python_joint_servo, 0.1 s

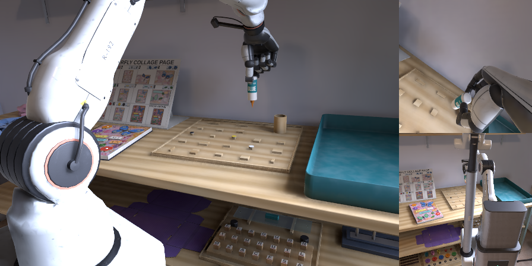R joints -5 31 68 -3 53 -33, 807 121 187, 0 -1 -100, 95 33 0, 14, tips 25 41 155, 25 89 156, 9 64 89, -15 61 79, -31 60 72. Torso joints 401. Base. Camera -88 -465 353, 69 66 -31, 68 -73 -4
arm.servo_j([-0.094, 0.545, 1.180, -0.052, 0.921, -0.575])
arm.gripper.move(0.014)
arm.move_thumb(0.025, 0.041, 0.155)
arm.move_index(0.025, 0.089, 0.156)
arm.move_middle(0.009, 0.064, 0.089)
arm.move_ring(-0.015, 0.061, 0.079)
arm.move_little(-0.031, 0.060, 0.072)
torso.move(0.401)
base.move(0.000, 0.000, 0.000)

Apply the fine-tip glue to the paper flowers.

arm.servo_j([-0.023, 0.636, 1.050, -0.018, 0.978, -0.688])
arm.gripper.move(0.000)
arm.move_thumb(0.025, 0.048, 0.153)
arm.move_index(0.026, 0.081, 0.152)
arm.move_ring(-0.015, 0.062, 0.079)
arm.move_little(-0.030, 0.059, 0.072)
